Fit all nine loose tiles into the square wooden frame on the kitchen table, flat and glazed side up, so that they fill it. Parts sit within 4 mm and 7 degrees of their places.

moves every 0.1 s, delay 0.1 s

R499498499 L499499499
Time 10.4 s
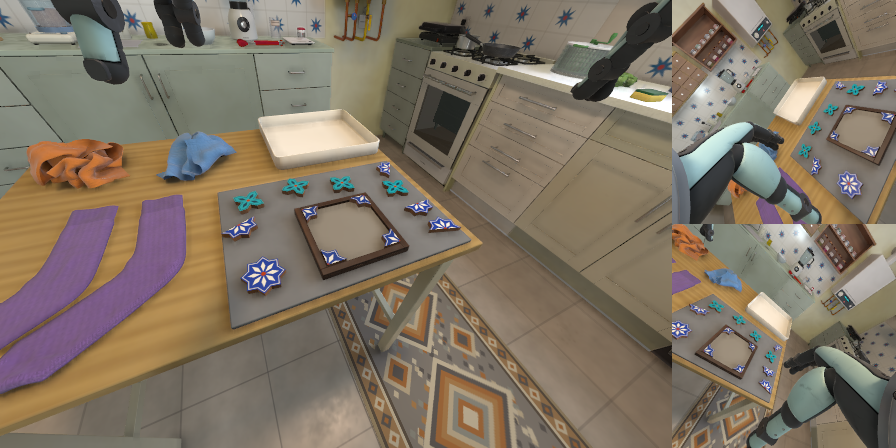C545 R547509282500600500487500599081t513490603i518589604m503590605e614502254 L475506291500600500513500401081t513510603i518411604m503410605e411489247

R500496498 L500496498
R500491496501500500500e501493496 L500490496501500500500e501490493
R500485495e502484492 L500484496e500480488
R500479494e502477491 L500479495e500474487
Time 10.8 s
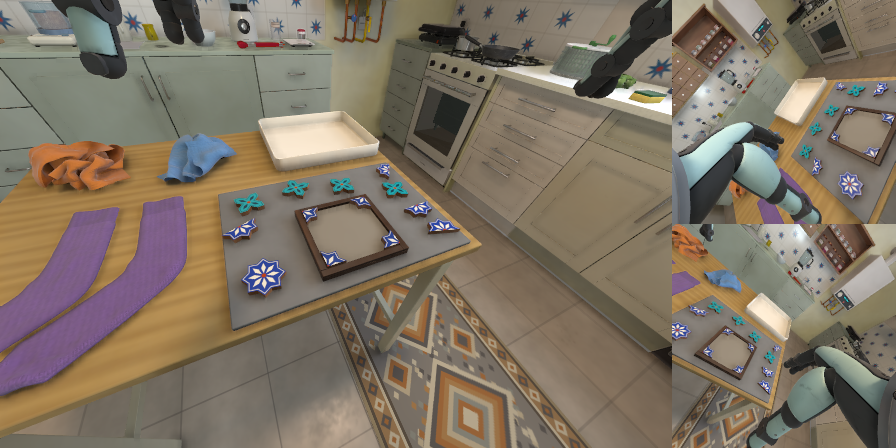C545 R546509283500600501487499599081t513490603i518589604m503590605e614503254 L475506292500600501513501401081t513510603i518411604m503410605e412487245

R499476496e501474491 L499477495e501473489
R499473498e500473491 L499473498501500500500e503473489
R499474500501500500500e499475492 L499474500e504474491
R500477500e500477493 L499478500e503477493
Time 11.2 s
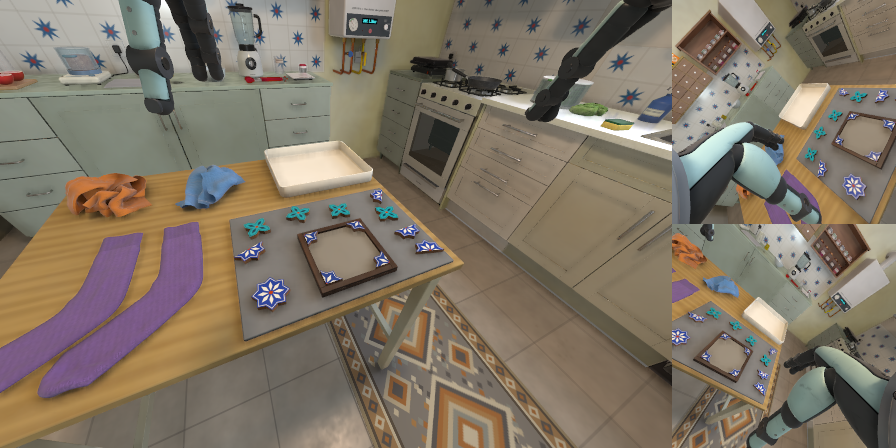C540 R545512291500600501487499599081t513490603i518589604m503590605e613505259 L474509300500600501513501401081t513510603i518411604m503410605e412489248

R500480499e501478493 L500481500e502478494
R499480499e501478494 L500480499e502478495
R499479499e500477494 L499479498e502478495
R500478498e500477494 L499479498e502478495
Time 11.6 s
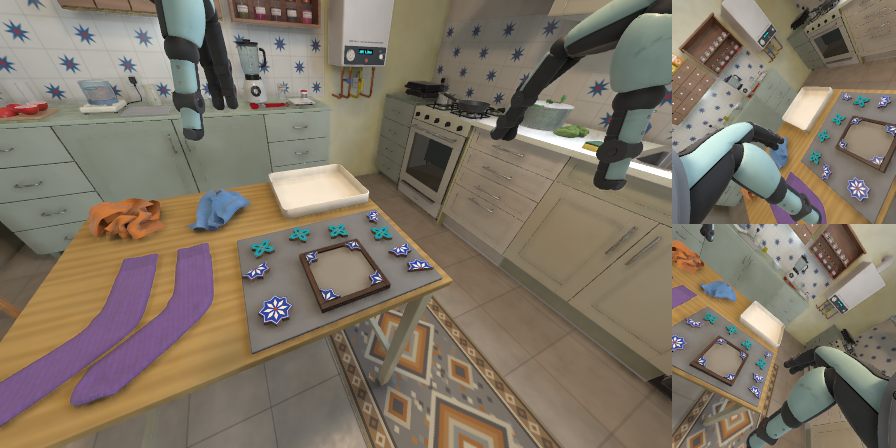C537 R544516299500600502486498599081t513490603i518589604m503590605e612507262 L473513307500600501514501401081t513510603i518411604m503410605e411491251

R499478499e500477494 L499479499e503478495
R499481500e500478495 L499480500e503479496
R499481499e500478495 L499481500e503480496
R499480499500500500500e499478495 L499480500e503480496
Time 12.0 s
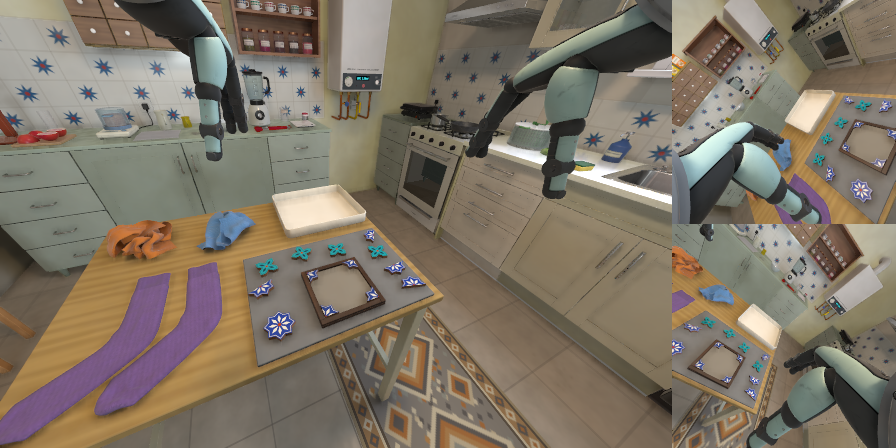C534 R543520306500600501486499599081t513490603i518589604m503590605e611509267 L472517314500600501514501401081t513510603i518411604m503410605e412494256

R500480500e499479496 L500480499e503480496
R500480500e500479496 L499481499500500500500e503480497
R499479499500500500500e499478496 L499480500e503480497
R499480500e499479497 L499481500e503480497
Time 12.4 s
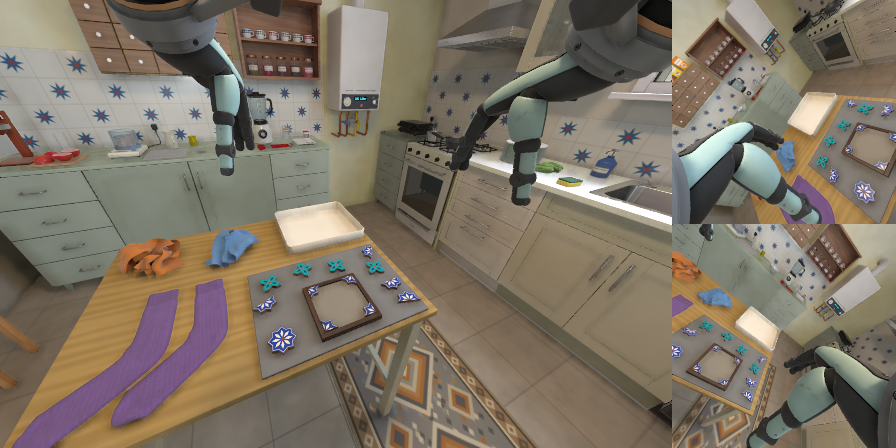C531 R542522313500600501486499599081t513490603i518589604m503590605e610511271 L471519321500600501514501401081t513510603i518411604m503410605e412495259

R499481500e499479497 L499481500e503481498
R499482500500500500500e499480497 L499482501499500500500e503481498
R499485500e500481497 L499486501e502482499
R499490501e500486498 L499490500e500487500
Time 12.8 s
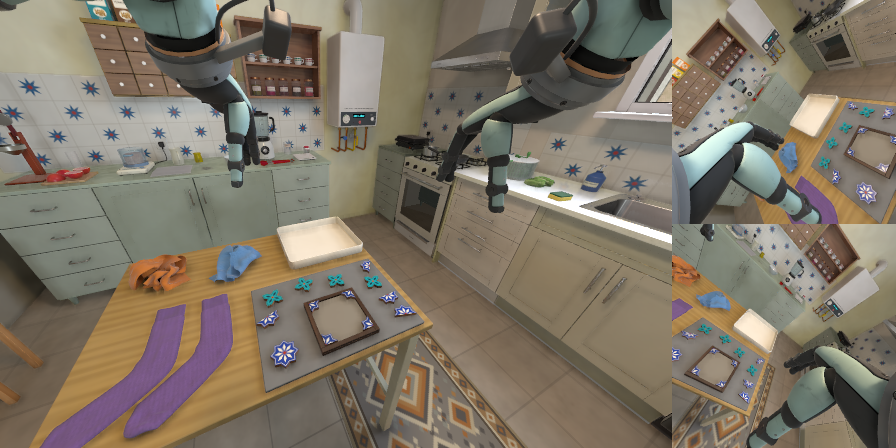C529 R541526319500600501486499599081t513490603i518589604m503590605e609512274 L470523327500600500514500401081t513510603i518411604m503410605e412497263

R500495500499500500500 L500496500e500495501
hold
R499499500
hold
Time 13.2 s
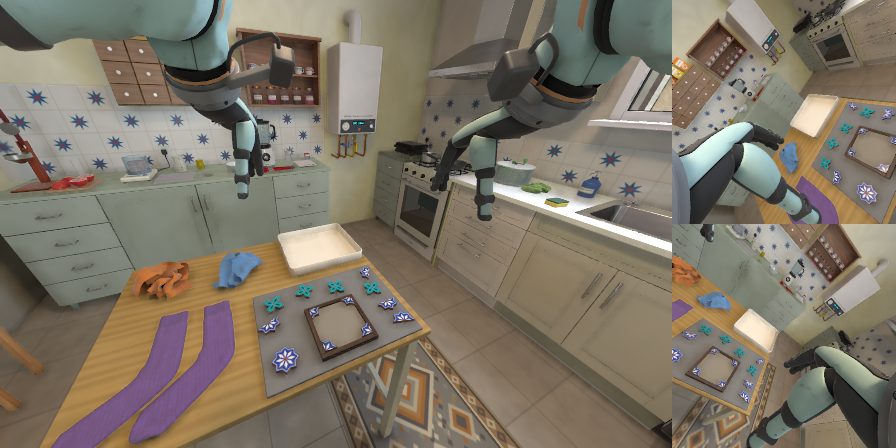C529 R541528321500600500486500599081t513490603i518589604m503590605e609513276 L470525328500600500514500401081t513510603i518411604m503410605e412498265

hold
hold
L499497497 B501498506
B505494518
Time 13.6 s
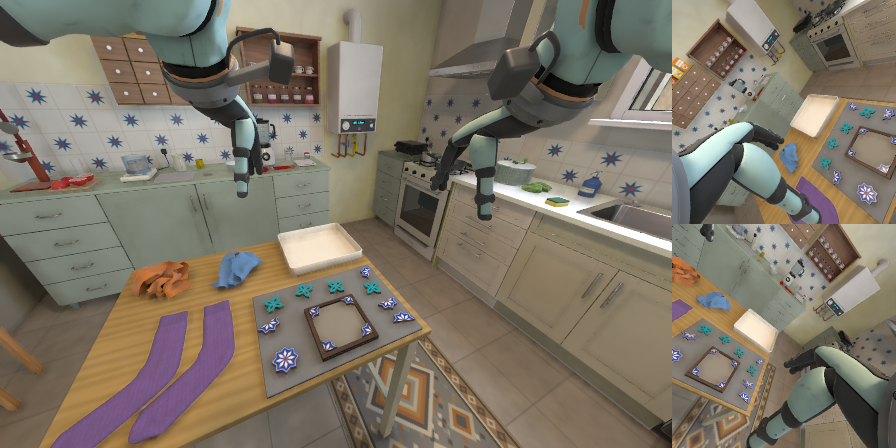C529 R541527320500600500486500599081t513490603i518589604m503590605e610513276 L470525328500600500514500401081t513510603i518411604m503410605e412498265

B509489532
B513485545
B516482556
B518479564
